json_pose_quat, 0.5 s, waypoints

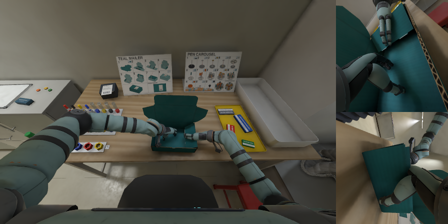R 402 -140 33, 53 33 -78, -14 94 30, 61, tips 13 3 104, 17 77 105, 3 75 105. L 403 -10 14, 2 0 -100, -45 89 -1, 62, tips 12 -1 104, 17 -76 105, 3 -75 105. Base. Head 0 49. Camera 85 -1 665, 62 0 -78, 0 -100 0
{"right": {"position": [0.402, -0.140, 0.033], "rotation": [0.283, -0.025, 0.944, 0.168], "gripper": 0.061, "thumb": [0.013, 0.003, 0.104], "index": [0.017, 0.077, 0.105], "middle": [0.003, 0.075, 0.105]}, "left": {"position": [0.403, -0.010, 0.014], "rotation": [0.012, -0.233, 0.972, -0.001], "gripper": 0.062, "thumb": [0.012, -0.001, 0.104], "index": [0.017, -0.076, 0.105], "middle": [0.003, -0.075, 0.105]}, "base": [0.000, 0.000, 0.000], "head": [0.001, 0.860]}

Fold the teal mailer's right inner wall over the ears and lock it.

{"right": {"position": [0.403, -0.135, 0.019], "rotation": [0.280, -0.027, 0.946, 0.162], "gripper": 0.060, "index": [0.018, 0.075, 0.106]}, "left": {"position": [0.402, -0.008, 0.002], "rotation": [0.012, -0.231, 0.973, -0.003], "gripper": 0.058, "thumb": [0.013, -0.004, 0.105], "index": [0.017, -0.075, 0.105], "middle": [0.003, -0.076, 0.106]}}
